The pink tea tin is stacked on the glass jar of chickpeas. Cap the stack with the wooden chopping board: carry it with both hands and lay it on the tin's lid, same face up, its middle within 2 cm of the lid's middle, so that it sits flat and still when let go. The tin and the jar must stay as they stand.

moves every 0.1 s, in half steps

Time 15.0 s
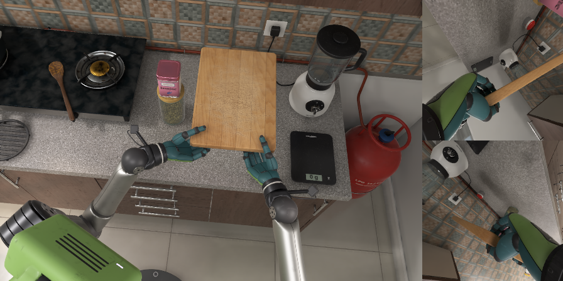C562 R545727371476457587488590542021t514531622i519567625m504569625r487567622l472564609e565749236 L505727379582456537460410483022t516468622i521432625m505430625r487432621l472436609e414788319

R413458555e440548586 L417460555500500491500e453490537
R408468555508496506500t502527490m501483493r501492497e416562590 L412468557500500491500t503476492m500519492r501509497e467496513
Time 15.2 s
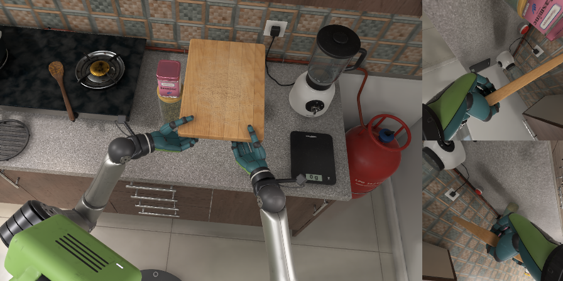C562 R536723377475458587488591541021t514531622i519567625m504568625r487567622l472564609e560753246 L496723385582457537460410484022t516468622i521432625m505431625r487432621l472436609e409786325

R407478553e407558586 L411478554499498493500e480502495
R406484552e400550580 L410486552e490504488
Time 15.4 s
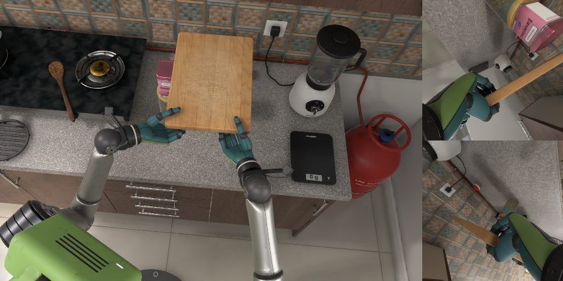C562 R529722382475458587488591540021t514531622i519567625m504568625r487567621l472564609e551758256 L488722389582457538460410484022t516468622i521432625m505430625r487432621l472436609e407786326

R406492552510498507500e398544572 L407494553500500491500e487504485
R406498552508498506500e398534563 L407500553500500491500e471502490
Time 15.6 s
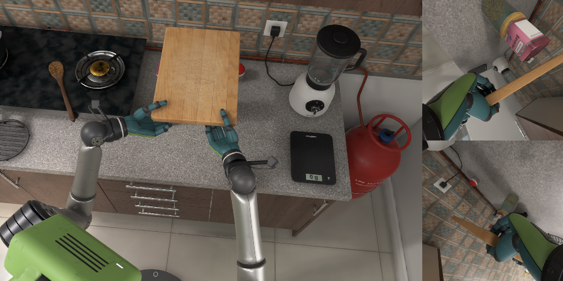C562 R516721389475458588487591539022t514531622i519566625m504569625r487567621l472564609e540762264 L476721396582457538460410484022t516468622i521432625m505430625r488432621l472436609e405786327

R406504552e401526556 L407506553500498491500
R407508548e409518545 L411510550
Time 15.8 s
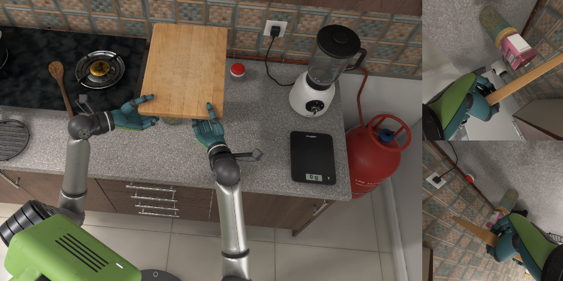C562 R506722395475459588487591539022t514531622i519566625m504569625r487567621l472564609e530763271 L466722401582457539460410485022t516468622i521432625m505431625r488433621l472436609e400785327

R419512543510496507500e423514534 L423514544499500493500
R433514536e437510525 L437514538
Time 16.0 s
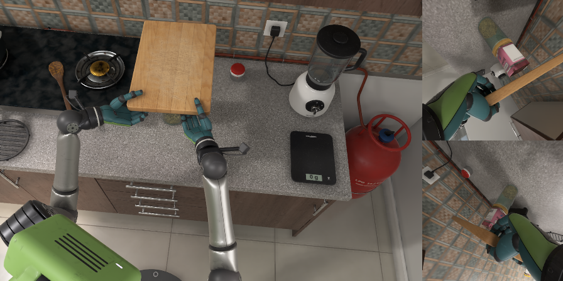C562 R500723398475459588487591539022t514531622i519566625m504569625r487567621l472564609e522764276 L459723405582458539460409485022t516468622i521432625m505431625r488433621l472436609e394784328

R453510528511498505500 L455512529
R467506517 L471508519
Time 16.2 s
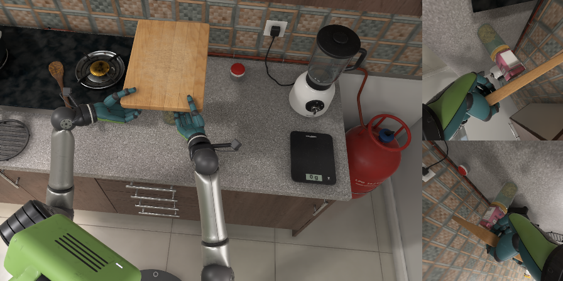C562 R493725402474459588487591538022t514531622i519567625m504569625r487567621l472564609e517764278 L453725409582458539460409486022t516468622i521432625m505431625r488433621l472436609e391783328

R484502505 L488502507
hold
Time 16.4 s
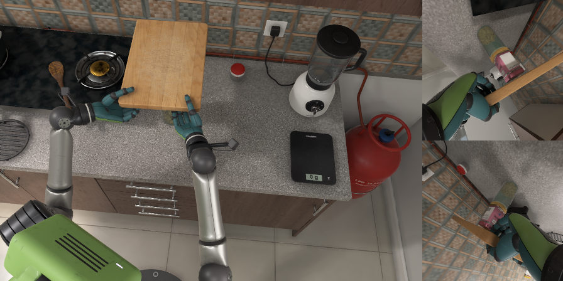C562 R492726403475459588487591538022t514531622i519567625m504569625r487567621l472564609e515764279 L452726409582458539460409486022t516468622i521432625m505431625r488433621l472436609e391783327

R498494499
hold
R498496499 L502498501
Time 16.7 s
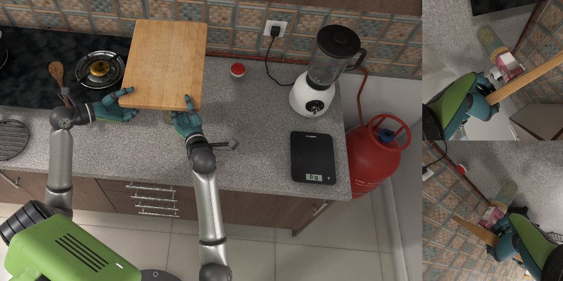C562 R492726403474459588487591538022t514531622i519567625m504569625r487567621l472564609e516764279 L452725409582458539460409486022t516468622i521432625m505431625r488433621l472436609e391783327

R500506500512498508500 L503504504503500495500
R503516504t504527491i501474490r501493498e503510488 L505510504
